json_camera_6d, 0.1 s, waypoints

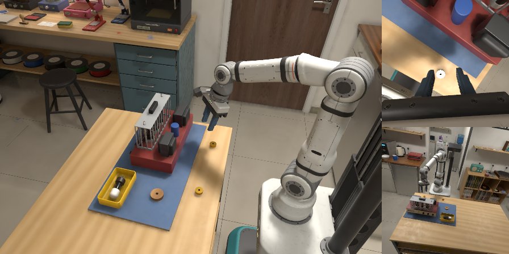R 65 -14 1124, -26 75 61, -41 -66 63, 42. Base. Camera 1698, 2 -76 -65
{"arm": {"position": [0.065, -0.014, 1.124], "rotation": [-0.877, 0.084, -0.473, -0.406, -0.658, 0.634], "gripper": 0.042}, "base": [0.000, 0.000, 0.000]}

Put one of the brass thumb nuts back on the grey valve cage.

{"arm": {"position": [0.086, 0.023, 1.156], "rotation": [-0.813, 0.314, -0.491, -0.576, -0.561, 0.595], "gripper": 0.042}, "base": [0.001, 0.000, 0.001]}
